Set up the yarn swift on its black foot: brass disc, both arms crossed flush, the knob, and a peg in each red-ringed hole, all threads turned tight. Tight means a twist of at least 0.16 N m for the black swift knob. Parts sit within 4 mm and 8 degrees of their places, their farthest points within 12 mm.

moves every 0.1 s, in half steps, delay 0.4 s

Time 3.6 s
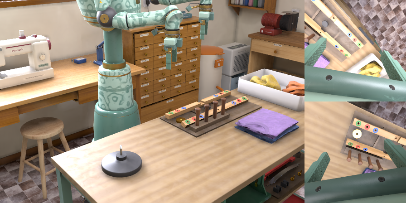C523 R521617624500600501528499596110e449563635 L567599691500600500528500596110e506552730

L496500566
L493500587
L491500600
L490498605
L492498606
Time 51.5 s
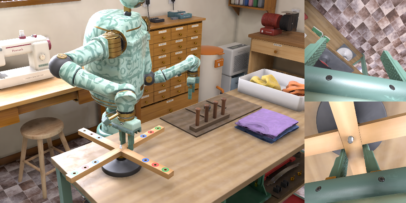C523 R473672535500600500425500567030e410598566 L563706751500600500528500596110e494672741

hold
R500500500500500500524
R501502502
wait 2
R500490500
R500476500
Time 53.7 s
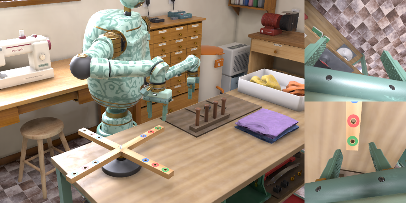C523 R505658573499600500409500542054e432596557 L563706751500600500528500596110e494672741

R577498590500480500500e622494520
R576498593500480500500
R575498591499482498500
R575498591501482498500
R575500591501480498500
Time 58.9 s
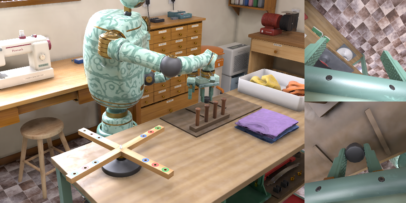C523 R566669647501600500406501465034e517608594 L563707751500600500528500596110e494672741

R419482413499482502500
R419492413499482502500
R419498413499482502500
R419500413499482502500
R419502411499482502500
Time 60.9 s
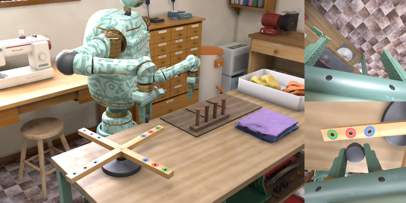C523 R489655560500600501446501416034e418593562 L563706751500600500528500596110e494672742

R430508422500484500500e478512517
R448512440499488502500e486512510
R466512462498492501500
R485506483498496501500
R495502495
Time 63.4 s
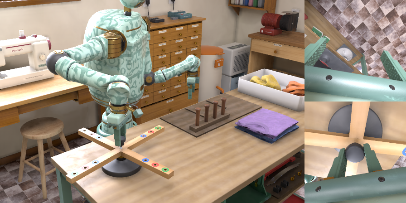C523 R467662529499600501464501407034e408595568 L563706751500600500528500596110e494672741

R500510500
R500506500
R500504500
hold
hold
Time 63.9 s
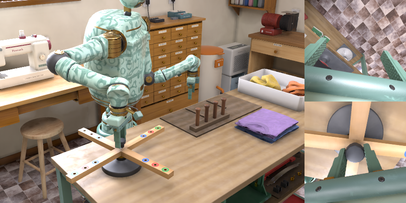C523 R467664529500600501464501407035e408595568 L563706751500600500528500596110e494672741

R500504500500542500500
R500504500500586500500e500494500
R500504500500610500500
R502502499501612502500
R502502499501612502500e507488496
R502502499499612502500
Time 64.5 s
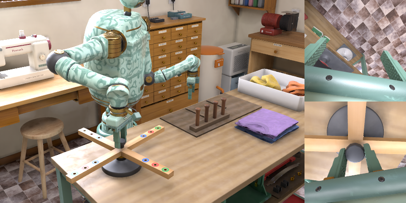C523 R467664529500600501447501415035e408595568 L563706752500600500528500596110e494672741

R501502498499612502500
R501502498499612502500e507492496
R499502498499612502500
R499502498501612502500
R499500498501612502500e509488495
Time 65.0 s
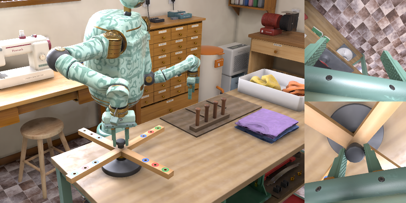C523 R468665530501600501400501497034e408592568 L562706752500600500528500596110e494673741

R499500498501614502500
R499500498501612502500
R499500498501612502500e509490495
R499500498501612502500
R499500498501612502500
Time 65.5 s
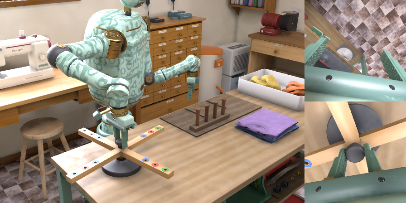C523 R468665529501600500443500582034e409588567 L563706752500600500528500596110e494672741

R500500500501612502500e506490498
R500500500500610500500
R498500501500610500500
R498500501500610500500
R498500501500612500500e506490498
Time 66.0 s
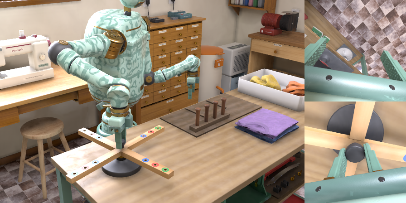C523 R468665529500600500538500592034e411585567 L563706751500600500528500596110e494672742

R500500500500612500500
R500498500500610500500
R500498500500610500500e504486501
R500498500500612500500
R500498500500612500500
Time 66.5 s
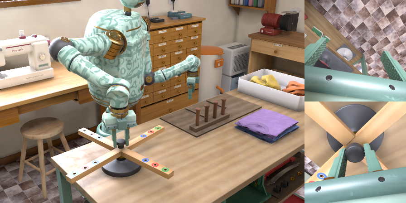C523 R468665529500600501598500518034e412582566 L563706751500600500528500596110e494672741

R500498500499610502500e508486500
R500498500499610502500
R501498502500610500500
R502498501500604500500e508486500
R502498499500566500500
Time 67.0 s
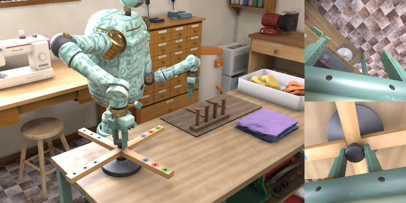C523 R467665529500600501569500428034e414578566 L563706751500600500528500596110e494672741

R502498499500526500500
hold
hold
R500500500500500500500
hold
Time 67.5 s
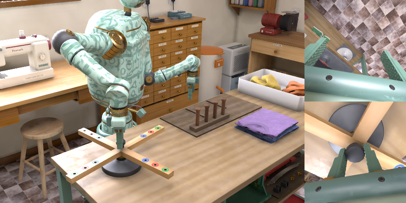C523 R467665529500600501498501400034e416575566 L563706751500600500528500596110e494673741

hold
hold
R500500500500500500500
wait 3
R500500500500500500512
R500498500500498500500
R502498499500490500500
R502498499499452498500
R500500500501412498500
R498500501502390499500
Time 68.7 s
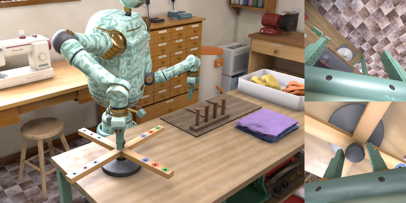C523 R467665529499600501497501400046e416575566 L563706751500600500528500596110e494673741

R498500501500386500500e488518501
R500498500500386500500
R501498502500384500500
R501500502500386500500e492518500
R500500500502386499500
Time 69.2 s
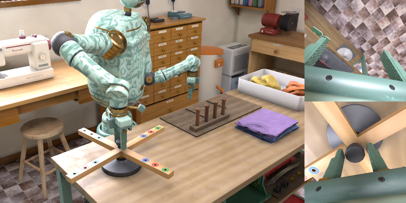C523 R467665529500600501556501417046e415576566 L563706751500600500528500596110e494673741

R498500501502386499500
R498500501500386500500e490514503
R498500501500386500500
R500498500500386500500
R500500500502384499500e492514502
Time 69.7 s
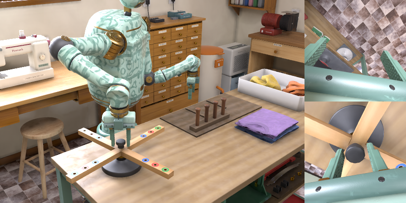C523 R467665529500600501600500506046e413581567 L563706751500600500528500596110e494673741

R501500502502384499500
R500500500500386500500
R500498500499386498500e494516502
R500498500501386498500
R498500501500384500500
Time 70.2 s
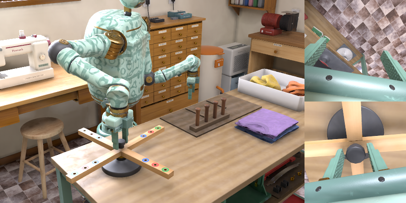C523 R467665529500600501547499589046e411584567 L563706751500600500528500596110e494673741

R498500501500386500500e494514502
R501500502500386500500
R500498500500386500500
R498500501500386500500e496514501
R500500500501386498500
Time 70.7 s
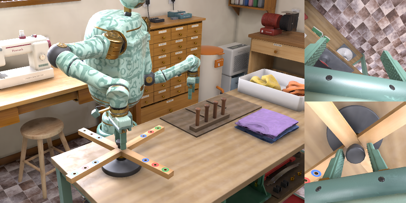C523 R467665529500600501448499586046e410588567 L563706751500600500528500596110e494673741

R500500500501386498500
R500500500500384500500e498514501
R501498502500384500500
R501498502500384500500
R498500501499394498500e498516501
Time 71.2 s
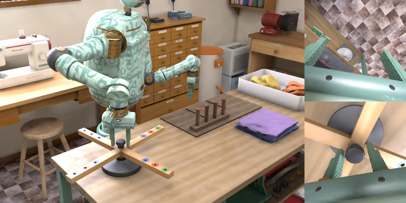C523 R467665529500600501400500501046e409591567 L563706751500600500528500596110e494672741

R498500501499432498500
R498500501500472500500
hold
hold
R500498500502502499460
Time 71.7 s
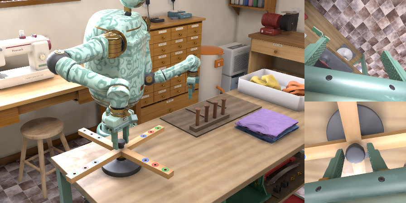C523 R467665529500600501444500417046e408595568 L563706751500600500528500596110e494672741

R500498500500502500460
R500498500500500500465
hold
R500498500500508500500
R500498500500546500500
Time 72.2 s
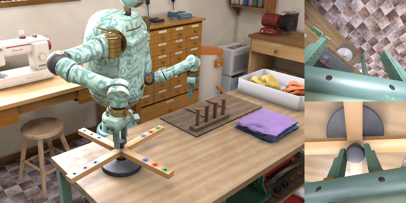C523 R467665529500600501448501415035e408595568 L563706751500600500528500596110e494672742

R500498500500588500500e502490499
R500498500498610501500
R500498500498614501500e502490499
R499498498498616501500
R499498498499616502500
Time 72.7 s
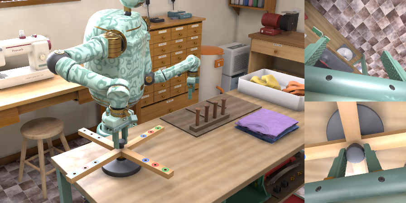C523 R467665529500600501431501427034e408595568 L563706751500600500528500596110e494672742

R498498499499616502500e502486499
R498498499499614502500
R498498499499614502500
R498498499501614502500e504486499
R498498499501616502500
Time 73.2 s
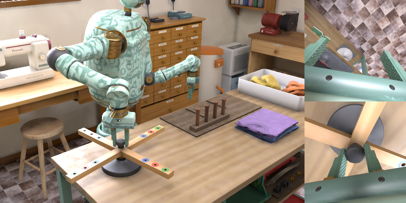C523 R468665529501600501402500521034e409591567 L563706751500600500528500596110e494673741

R498496499501616504500e504490499
R498496501501614504500
R496496501501614502500
R496496501501616502500e506488498
R496496501501616502500
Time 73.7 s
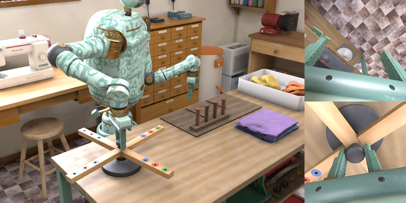C523 R468665529501600501467500595034e409588567 L563706751500600500528500596110e494673741

R496496501501616502500
R498496501500614500500
R498496501500614500500e506488498
R498496501501614502500
R498496501501616502500
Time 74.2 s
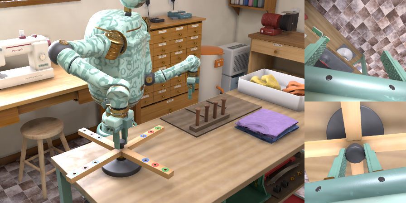C523 R468665529500600501564500577034e411585567 L563706751500600500528500596110e494673741

R499496502501616502500e504486501
R499496502499616502500
R499494502499614502500
R499494502501614502500e508484500
R499494502501616502500
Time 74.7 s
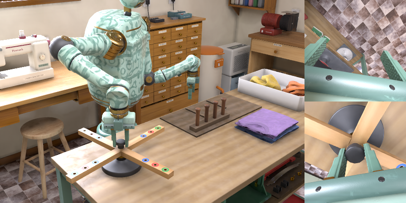C523 R467665529500600501599500484034e413581566 L563706751500600500528500596110e494673741

R500494500501616502500
R500494500501608502500e510486499
R500494500501570502500
hold
R500494500500504500500
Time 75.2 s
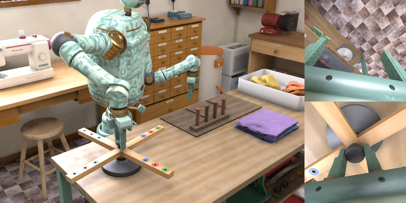C523 R467665529500600501537501407034e415577567 L563706751500600500528500596110e494673741

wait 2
R500494500500498500512
R500494500500490500500
R500494500500452500500
R501500502502412499500
R501502502502390499500
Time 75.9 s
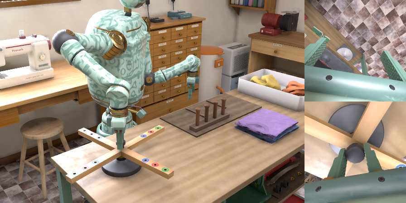C523 R467665529500600501497501400034e416575566 L563706751500600500528500596110e494673741

R498500501502386499500e489522499
R498500501500384500500
R500500500499384498500
R499500502500384500500
R501498502502386499500e492520500
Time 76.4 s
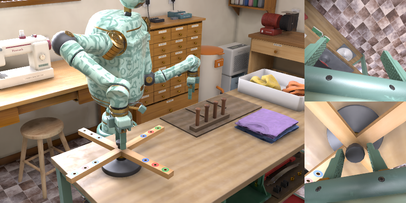C523 R468665529500600501547501412046e415576566 L563706751500600500528500596110e494673741

R498498501502386499500
R500500500500386500500
R498500501500386500500
R500500500500386500500e496518499
R500498500502386499500
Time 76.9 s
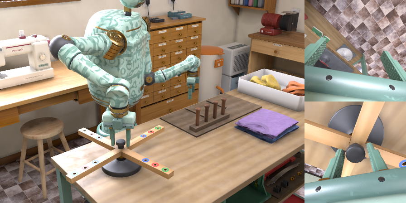C523 R467665529500600501600500495046e412581567 L563707751500600500528500596110e494673741

R500500500501386498500
R498500501500386500500e494514502
R500498500500386500500
R500498500500386500500
R500500500499386498500e494516502
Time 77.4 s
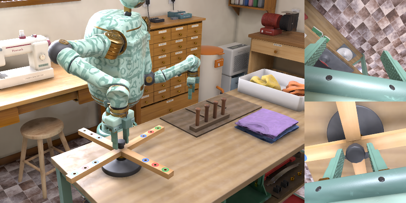C523 R467665529500600501556499583046e411585567 L563706751500600500528500596110e494673741

R499500502499384498500
R499500502502384499500
R500500500500386500500e496512501
R500500500500386500500
R500498500500386500500e496516501
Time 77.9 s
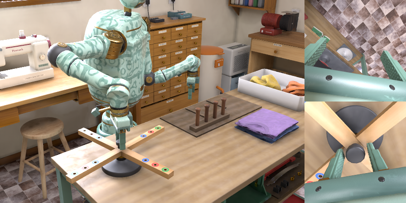C523 R467665529500600501458499591046e410588567 L563706751500600500528500596110e494673741

R498498501502386499500
R500498500501386498500
R500500500499386498500e498516501
R500500500499386498500
R500500500500392500500
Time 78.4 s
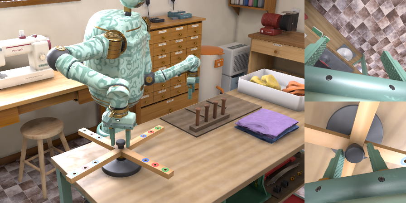C523 R467665529499600501401499511046e409591567 L563706751500600500528500596110e494673741

R498500501500430500500
hold
hold
R501498502500500500500
R501498502500500500460
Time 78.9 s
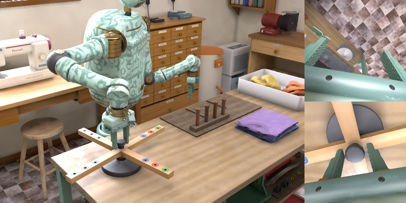C523 R467665529500600501438501422046e408595568 L563706751500600500528500596110e494672741

R500498500500500500460
R500500500500500500460
R500500500500500500490
R500500500500508500490
R500500500500546500490e500502500
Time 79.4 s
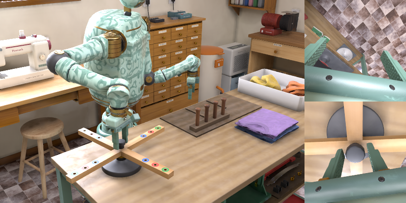C523 R467665529500600501448501415045e408595568 L563706751500600500528500596110e494672741

R500500500500588500500
R500500500500610500500
R500500500499614502500e500490500
R498498501499616502500
R498498501501614502500
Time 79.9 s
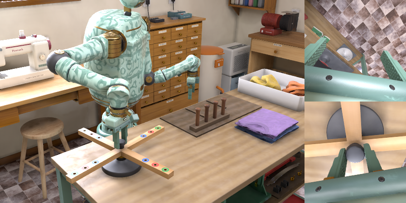C523 R467665529500600501438501422034e408595568 L563706751500600500528500596110e494673741

R498498501501614502500
R498498501499616502500e504486499
R498498501499616502500
R498498501501614502500
R498498501501614502500e504488499
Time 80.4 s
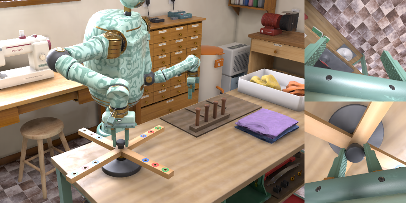C523 R468665529500600501401500511034e408592568 L563706751500600500528500596110e494672741

R498498501501616502500
R498498501501616502500
R498498501501616502500e504488499
R496498501501614502500
R496498501501614502500
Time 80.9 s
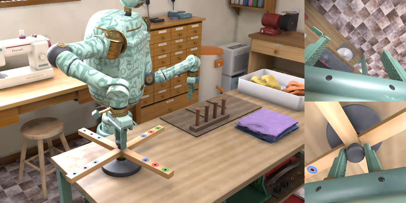C523 R468665529501600500458500591034e409588567 L563706751500600500528500596110e494673741

R498496501501616502500e508486498
R498496501500616500500
R498496501500614500500
R499496502500614500500e502486501
R499496502500616500500
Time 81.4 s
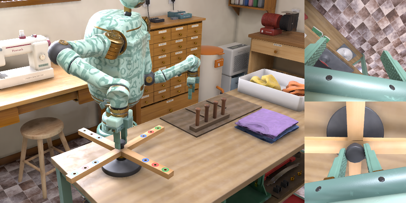C523 R468665529500600500556500583034e411584567 L563706751500600500528500596110e494673741

R499496502500614500500
R499496502501614502500e504486501
R499496502501616502500
R499496502499616502500
R499496502499614502500
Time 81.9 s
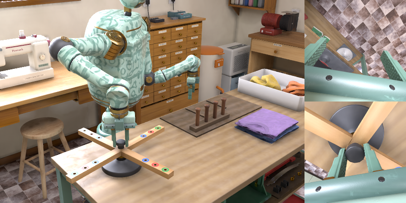C523 R467665529500600501600500494034e412581567 L563706751500600500528500596110e494673741

R501496502501614502500e508486500
R501496502500608500500
R500496500500570500500
R500496500500528500500
hold
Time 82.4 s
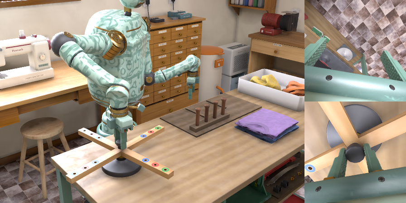C523 R467665529500600500547501412034e415576566 L563706751500600500528500596110e494673741

hold
R500494500500498500512
R500496500500490500500
R499498502500452500500
R499500502502412499500
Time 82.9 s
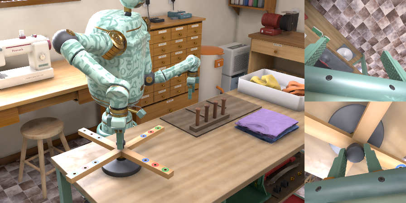C523 R467665529500600501497501400034e416575566 L563706751500600500528500596110e494673741

R500500500502390499500e487522499
R498500501500386500500
R500500500500386500500
R499500502500386500500e492518500
R501500502502384499500
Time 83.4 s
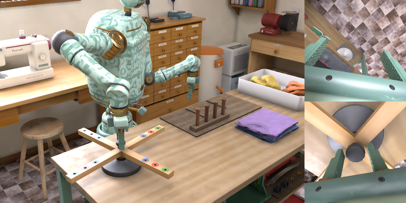C523 R467665529500600501529501404046e415575566 L563706751500600500528500596110e494673741

R500498500502386499500
R498498501500386500500
R498500501500386500500e490518503
R498500501500386500500
R500500500502386499500
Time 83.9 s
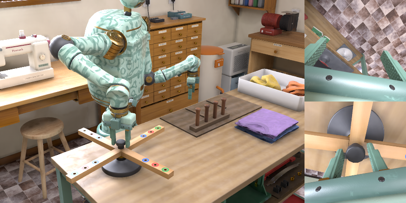C523 R467665529500600501597500475046e413580567 L563707751500600500528500596110e494673741

R500498500502386499500
R500500500502384499500e492514502
R500500500499384498500
R500500500499386498500
R500498500500386500500e494516502
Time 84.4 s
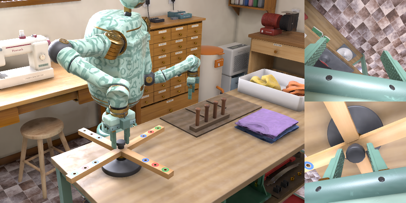C523 R467665529500600501572500569046e411584567 L563706751500600500528500596110e494673741

R499498502500386500500
R500500500500384500500
R498500501500386500500e494516502
R500500500502386499500
R501500502502386499500
